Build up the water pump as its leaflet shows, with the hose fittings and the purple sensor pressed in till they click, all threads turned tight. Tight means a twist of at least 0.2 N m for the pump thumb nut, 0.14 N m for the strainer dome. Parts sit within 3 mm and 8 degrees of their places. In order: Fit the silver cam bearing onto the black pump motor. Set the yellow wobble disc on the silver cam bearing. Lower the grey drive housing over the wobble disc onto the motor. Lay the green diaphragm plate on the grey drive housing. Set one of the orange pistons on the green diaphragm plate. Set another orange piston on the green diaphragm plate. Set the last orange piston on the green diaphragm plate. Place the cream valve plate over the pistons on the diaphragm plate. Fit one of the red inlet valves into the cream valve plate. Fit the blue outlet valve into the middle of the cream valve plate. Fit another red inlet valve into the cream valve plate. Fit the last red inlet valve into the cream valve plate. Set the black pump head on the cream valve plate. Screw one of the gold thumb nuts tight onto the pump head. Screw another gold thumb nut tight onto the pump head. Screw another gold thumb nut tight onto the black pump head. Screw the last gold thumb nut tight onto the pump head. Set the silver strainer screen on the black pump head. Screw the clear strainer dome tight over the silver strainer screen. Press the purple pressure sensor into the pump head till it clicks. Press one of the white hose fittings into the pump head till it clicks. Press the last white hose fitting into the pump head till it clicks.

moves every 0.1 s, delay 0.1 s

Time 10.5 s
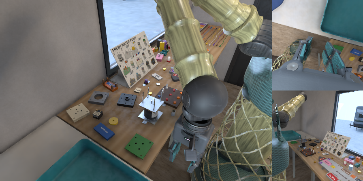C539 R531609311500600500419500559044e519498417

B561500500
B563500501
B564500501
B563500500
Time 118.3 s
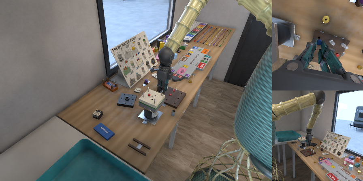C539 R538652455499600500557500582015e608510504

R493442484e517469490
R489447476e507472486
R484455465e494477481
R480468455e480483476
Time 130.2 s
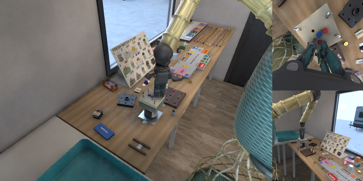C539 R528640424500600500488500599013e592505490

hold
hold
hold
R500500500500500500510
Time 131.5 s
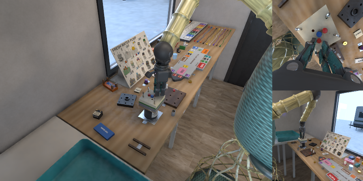C539 R528636424500600500488500599021e593503489

R505469506500502500500
R513479517500506499500
R521495528500513499500e530493515
R528509537500523500500e532496517
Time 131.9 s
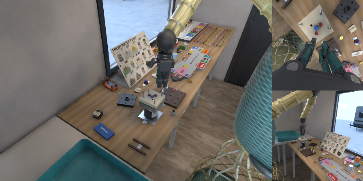C539 R533625431500600500499500600021e606497494

R532520542500532500500e531497516
R533525543500536500500e528498513
R533528542500537499500e524500512
R533529542501538499500e521502511
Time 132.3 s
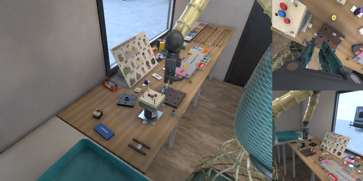C539 R546634448500600499543501590021e617496499

R530532540501537500500e516505510
R528536536501536500500e509509510
R523539529501533499500
R516541521500527499500
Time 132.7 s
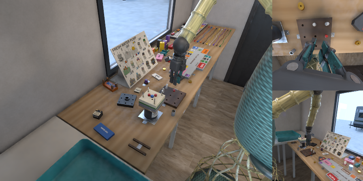C539 R559650465500600499585500553021e624499505

R510540512500518500500e483521505
R504536506501509500500e480522504
R502528502501504500500e483519503
R500520499
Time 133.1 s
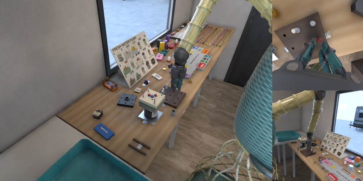C539 R563668470500600499595500531021e616510508

R500512499
R500506500
R500503500
hold
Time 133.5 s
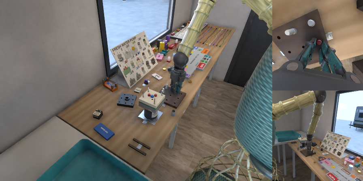C539 R563672470500600500595500531021e614513508

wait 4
R500500499
R501500498
hold
hold
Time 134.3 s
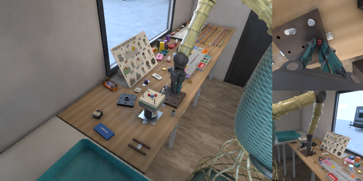C539 R563672469500600500595500531021e613513508

hold
R500500500500500500487
hold
hold
hold
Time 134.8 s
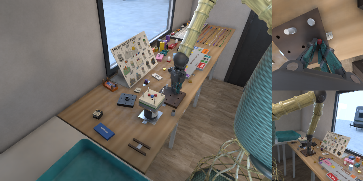C539 R563672469500600500595500531014e613513508

R500497500
R500492500
R499482499
R499471498e517481497
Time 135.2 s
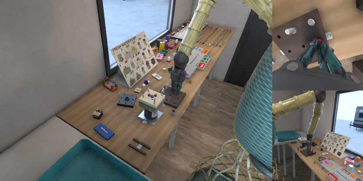C539 R563671470500600500595500531014e614511507

R496460495e522475495
R492450490e522470491
R485448482500501499500e514469486
R479453472e502474483
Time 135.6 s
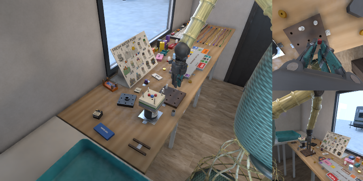C539 R561653467500600500595500531014e623500505

R473459466500502500500e492479481
R470464462e484482479
R468470459500501500500e477486478
R467474457499502500500e473489476
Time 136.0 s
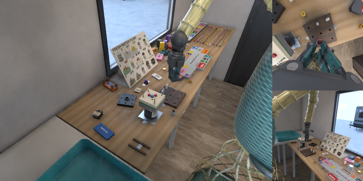C539 R551634453500600500596500529014e620490496

R466479455499502500500e469492475
R464485454e465495473
R465491454500501500500e462499472
R465495454500502500500e462502471
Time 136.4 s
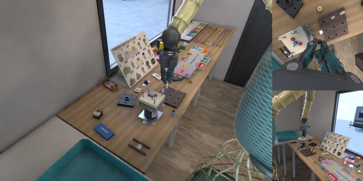C539 R536625433500600500596499527014e606485484

R468501458e463504472
R474508465e467507476
R482516476499500501500e473510483
R491523488e479512490
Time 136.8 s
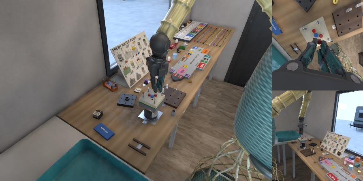C539 R522625415501600501597499525014e590487471

R498525497e484512495
R500521500e489509497
R500513500e493506498
R501507500
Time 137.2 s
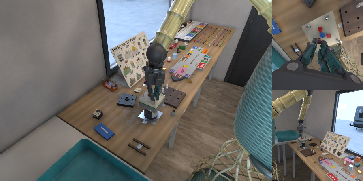C539 R520635412500600500597500525014e582493468

R501503500
R500501500
hold
R500500500
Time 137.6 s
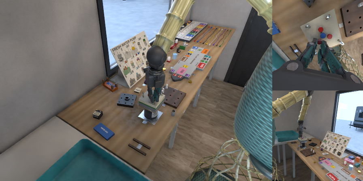C539 R520637412500600500597500525014e581493467

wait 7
R500501499
R500502499
R500503500
R500504500
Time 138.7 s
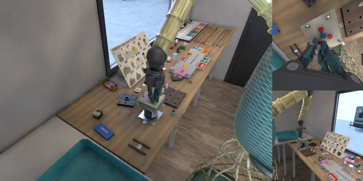C539 R520637412500600500597500525014e581493467

R500504500
R500504500
R500504500
R500503500
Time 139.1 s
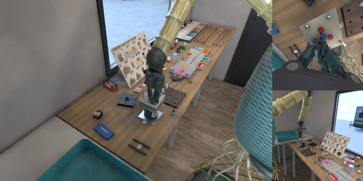C539 R520639412500600500597500525014e580494467

hold
R500501499
hold
hold
R500500500
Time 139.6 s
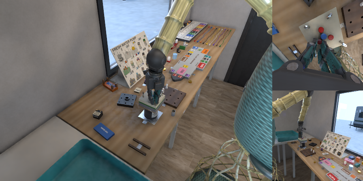C539 R520640412500600500597500525013e579494466

hold
hold
hold
R500500500500500500510
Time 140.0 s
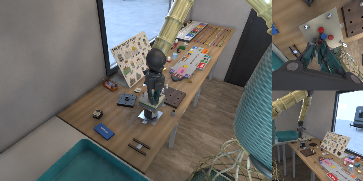C539 R520640412500600500597500525014e579494466

R500501500500500500507
hold
hold
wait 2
R500497499
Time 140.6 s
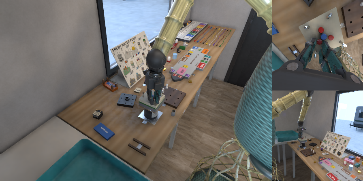C539 R520640412500600500597500525021e579494466

R500489499
R500479500
R500470501e517487507
R497469504500501500500e518489510
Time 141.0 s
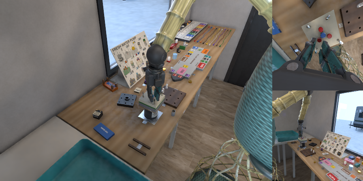C539 R520631412500600500597500525021e584490468

R488476513500503500500e514496511
R477487524500506500500e506505512
R465497535500511500500e499513512
R459504542500515500500e493518511
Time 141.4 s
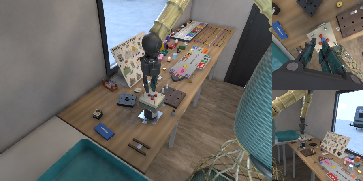C539 R510624422500600500599500515021e587491473

R459509543500516500500e489520509
R459512542500516500500e486521506
R461515540501516500500e484523504
R465517536501514501500e485524503
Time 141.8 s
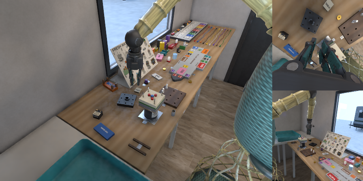C539 R494628438501600499600499494021e583498476

R472518529501510501500e486522502
R480519521501507501500e487519501
R488517512501504501500e490514500
R494513505
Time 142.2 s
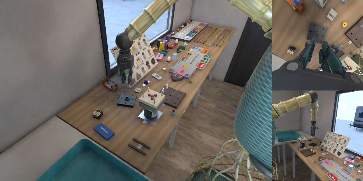C539 R483637450501600499598499479021e576510478

R498508501
R500504500
hold
hold
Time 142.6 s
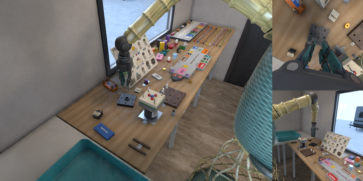C539 R482640451500600500598500479021e575512477

hold
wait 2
R500508499500500500540
R500518499500500500540
R499527499500501500540e491516500
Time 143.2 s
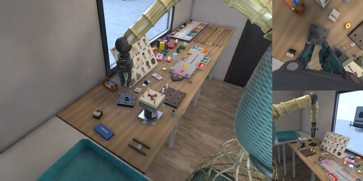C539 R482643451500600500598500479037e574513477

R500532500500501500540e490520501
R501534500500500500540e489521500
R500533499500500500536e489520499
R500533498500501500500e489520498
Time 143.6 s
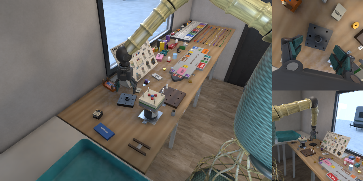C539 R482658451501600500598499479112e569523477

R500533499e490520498
R500532500e491520498
R500531500e491521498
R501525499e492518498
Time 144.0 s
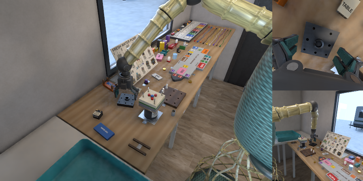C539 R482671450501600500597499478112e565530476

R500518500
R500511500
R501505500
R500501500
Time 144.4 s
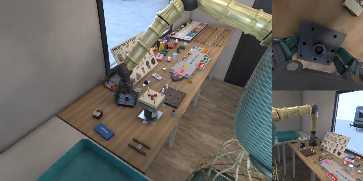C539 R482678450501600500597499478112e563536475

R500500499
hold
hold
hold
R500500500500500500478
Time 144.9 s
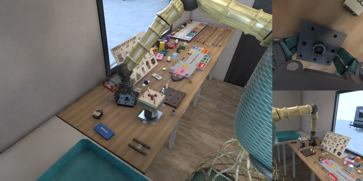C539 R482678450500600500597500478112e563536475

hold
hold
hold
R500495500
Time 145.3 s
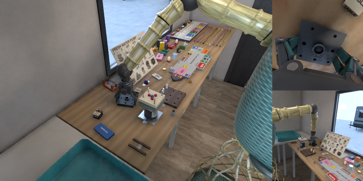C539 R482679450501600500597499478104e563536475

R500486500
R500471500500497501500e509481504
R502454499500491500500e516472508
R504443498500483500500e521468510
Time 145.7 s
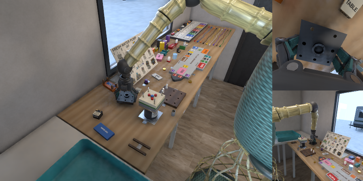C539 R482670450500600500598500481104e565532476

R506438495500474500500e525467512
R511438491500469499500e527469513
R516440486500467499500e528470512
R525449479499466499500e528472511
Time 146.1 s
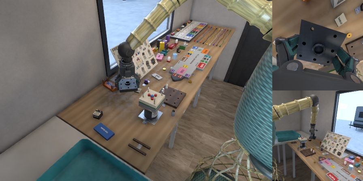C539 R486643447500600500598500522104e575517481

R535459471499466499500e527474509
R540472467500467499500e524478508
R541484466500470499500e518485506
R539494468499476499500e512490504
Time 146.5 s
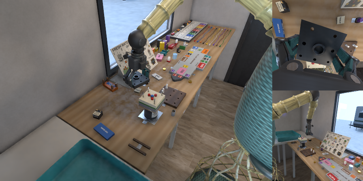C539 R504627433500600501571500570104e589503485

R534500472499483499500e508493501
R526505479500489499500e502497499
R517509486500495500500
R509509492499498500500
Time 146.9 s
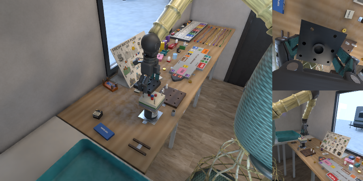C539 R515628424500600501557500582104e591501485

R504507496
R501503499
hold
hold
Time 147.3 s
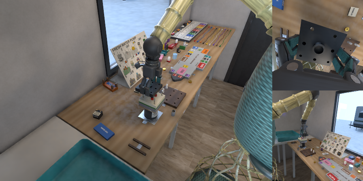C539 R516631423500600499557500582104e590502485

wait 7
R506500496501500500500
R511500492
R510501491
R507503494
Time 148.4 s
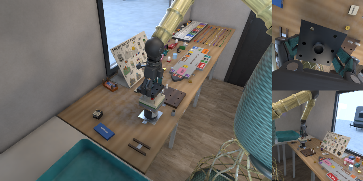C539 R519631421500600500557500582104e589500483

R504505498e498504501
R501506499
R500505499
R500503499
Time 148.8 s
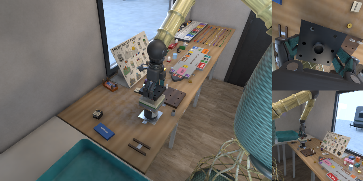C539 R521634420500600500557500582104e589501483

hold
R500500500
hold
hold
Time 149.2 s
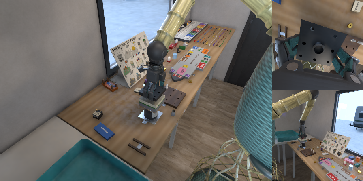C539 R520635420500600500557500582104e588502483

hold
R501506499
R501513499
R500515500
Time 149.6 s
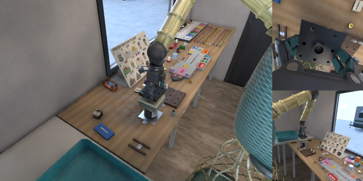C539 R521638420500600500556500583104e586503482

R500513500e494508500
R501508499e496507501
R501504500
R500501500
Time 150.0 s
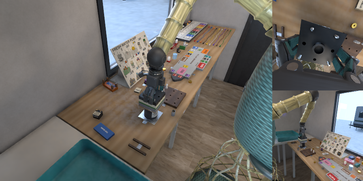C539 R521642420500600501557499582104e584505482

hold
hold
hold
hold
R500501500500500500510
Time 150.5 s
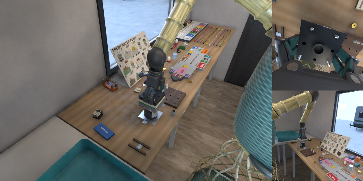C539 R521642420500600501557499582104e584505482

hold
hold
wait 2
R500499499
R500494499
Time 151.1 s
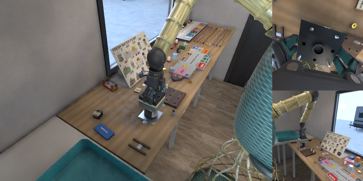C539 R521642420500600501557499582112e584505482

R500486500
R500477500
R500468501e517487505
R501470510500496500500
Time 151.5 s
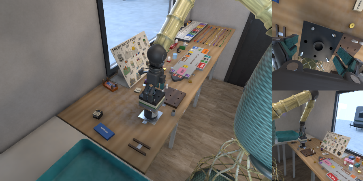C539 R521637420500600501557499582112e587502482

R500480524500489500500
R500491536499478499500e524512529
R500500542499466499500e525523535
R500504544500459500500e525526534
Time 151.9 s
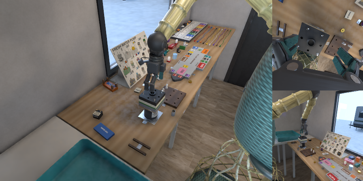C539 R521627431500600500534500594112e600504495

R500506541500456500500e523526530
R500507539500456500500e521525527
R500511539500456500500e520525524
R500514539500456500500e518525521
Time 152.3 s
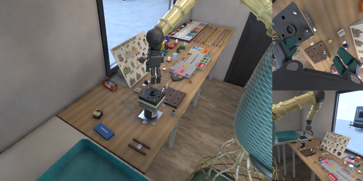C539 R521629448500600500476500597112e608513505

R500521535500456501500e514527518
R500526531500455501500e510529516
R500532523501456500500e503529512
R499535515501460500500e498528509
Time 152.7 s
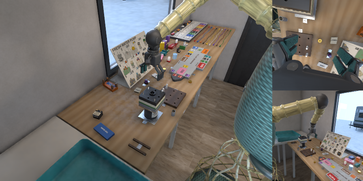C539 R521639464500600499420501560112e614526514

R499535508500468501500e496525506
R500532505500476501500e496521504
R501525503500486500500e495516502
R500519502500493500500e496511501
